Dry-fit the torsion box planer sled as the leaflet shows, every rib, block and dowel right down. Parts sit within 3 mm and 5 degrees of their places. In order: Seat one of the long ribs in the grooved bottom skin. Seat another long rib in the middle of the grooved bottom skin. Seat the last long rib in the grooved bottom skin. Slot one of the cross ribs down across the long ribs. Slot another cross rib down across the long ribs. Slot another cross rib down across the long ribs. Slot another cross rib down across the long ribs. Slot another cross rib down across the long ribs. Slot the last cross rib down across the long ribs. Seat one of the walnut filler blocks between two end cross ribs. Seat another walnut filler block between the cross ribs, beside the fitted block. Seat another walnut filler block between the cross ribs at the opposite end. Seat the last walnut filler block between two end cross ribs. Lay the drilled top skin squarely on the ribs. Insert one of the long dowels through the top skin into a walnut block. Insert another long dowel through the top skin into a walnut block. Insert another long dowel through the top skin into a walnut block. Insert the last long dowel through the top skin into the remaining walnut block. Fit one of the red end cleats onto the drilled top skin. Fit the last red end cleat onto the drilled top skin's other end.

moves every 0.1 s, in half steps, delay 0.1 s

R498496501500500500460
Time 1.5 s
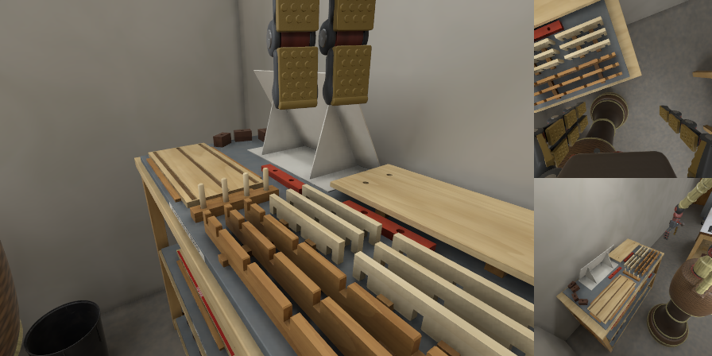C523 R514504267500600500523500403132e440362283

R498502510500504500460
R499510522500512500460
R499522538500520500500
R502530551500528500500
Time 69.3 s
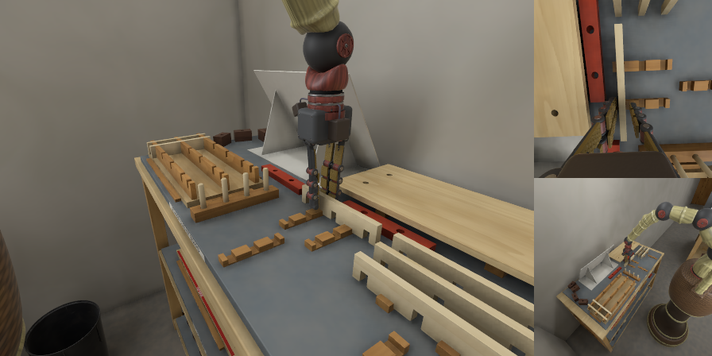C523 R531564381500600500414500449026e471415345

hold
hold
hold
hold
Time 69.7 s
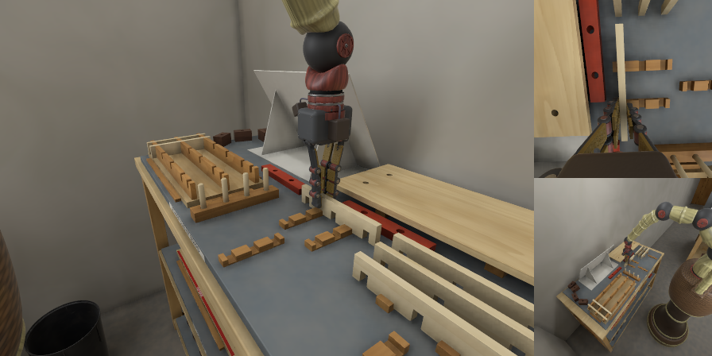C523 R531564381500600500414500449012e471415345

hold
hold
hold
R499478498
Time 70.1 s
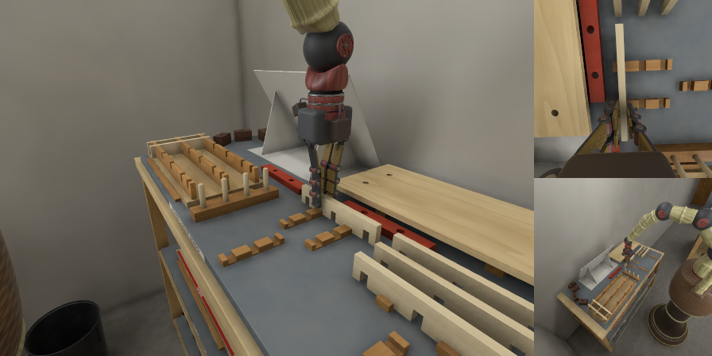C523 R531564381500600500414500449011e471415345

R499456498
R500428500
R498414505500498500500
R493424529500486500500
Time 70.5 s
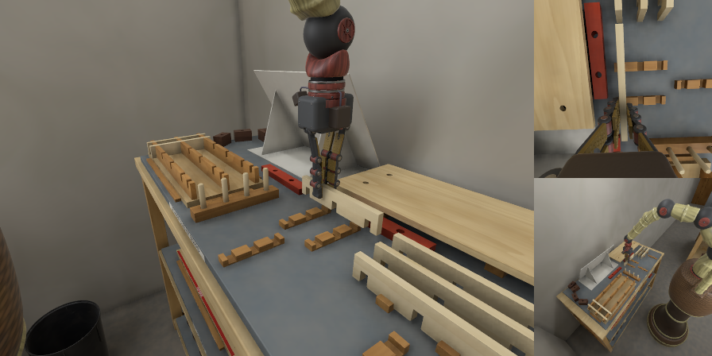C523 R531557381500600500414500449011e469409344

R482450554500474500500
R457478567498466501500
R433492568498462501500
R417496564500460500500
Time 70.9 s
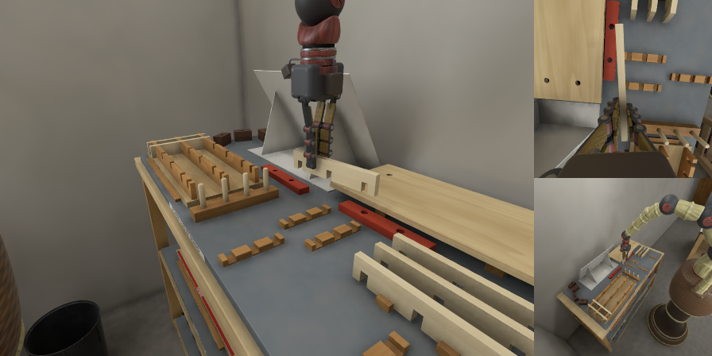C523 R527546391500600500423500436011e464403347

R411494560503460501500
R410494558503460501500
R412494558501462502500
R413496561501462502500
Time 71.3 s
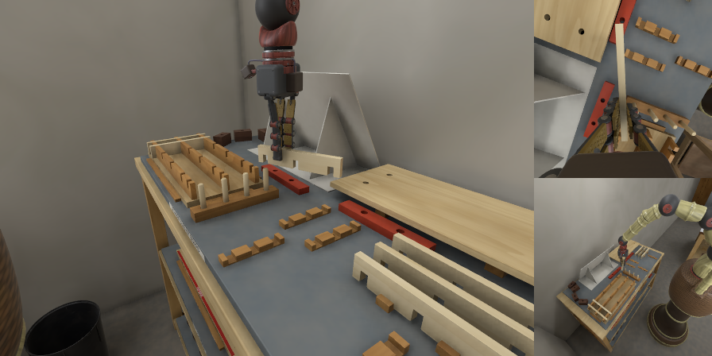C523 R509546405501600500445500417011e454400355

R411498562501462502500
R411496560500460500500
R411494560500460500500
R409494561501462502500
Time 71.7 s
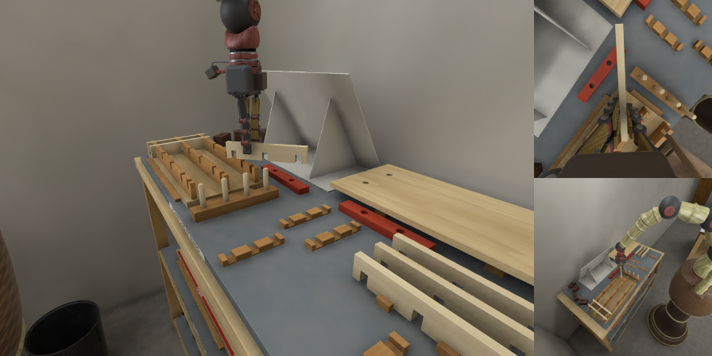C523 R490546418501600499471500404011e444399363

R411496560501462502500
R411496560501462502500
R411496562503460501500
R411496562503460501500
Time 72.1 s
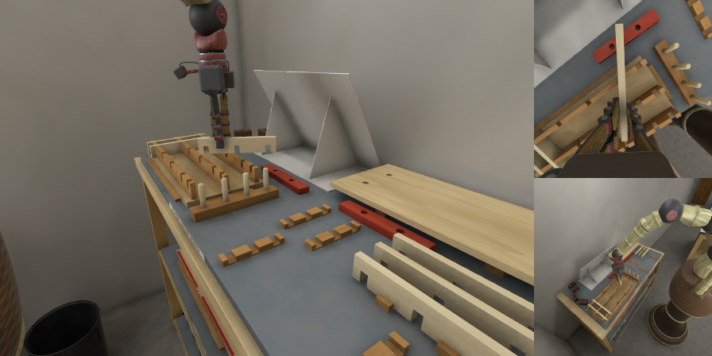C523 R472546432500600499498499400011e434399370

R411496560500462500500
R411496560500462500500
R413496561503462501500
R416496558503464501500
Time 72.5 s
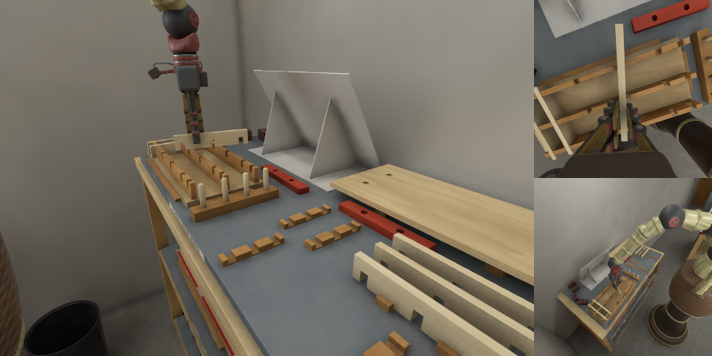C523 R453546445501600499527499404011e423401377

R424498550501466502500
R446506536500476500500
R471514519503488501500
R489514505503496501500
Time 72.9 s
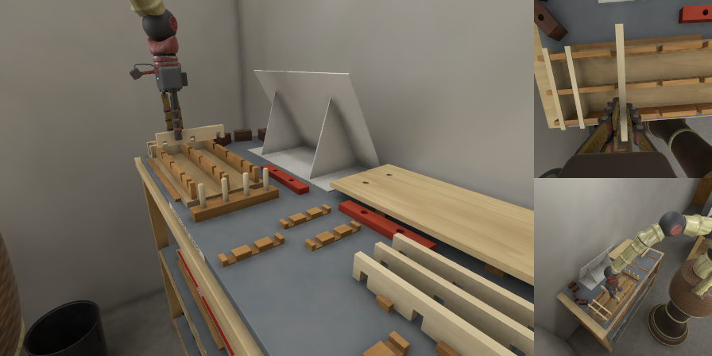C523 R438546457501600499549499413011e415405383

hold
R498496496500500500500
hold
hold
